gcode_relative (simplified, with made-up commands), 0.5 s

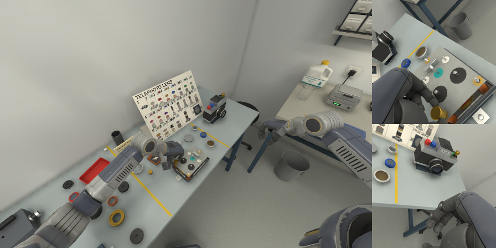R 484 -399 191, 0 0 -100, 99 17 0, 21, tips 14 29 124, 23 64 125, 7 65 125, -10 40 66, -21 39 60. L 493 -5 74, 0 0 -100, -49 87 0, 11, tips 17 -28 125, 15 -63 125, 7 -44 70, -10 -41 63, -22 -40 56. Base. Camera 114 -11 701, 70 -8 -71, -11 -99 0

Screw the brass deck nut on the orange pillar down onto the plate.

T2 G91 G1 X0.0 Y0.0 Z0.0 A0.0 B0.0 C0.0 S0.0
T2 M100 (thumb) -5.3 -6.3 -1.1
T2 M100 (index) 3.0 6.6 -2.0
T2 M100 (ring) 0.0 0.0 1.4
T2 M100 (little) 0.2 0.2 1.0
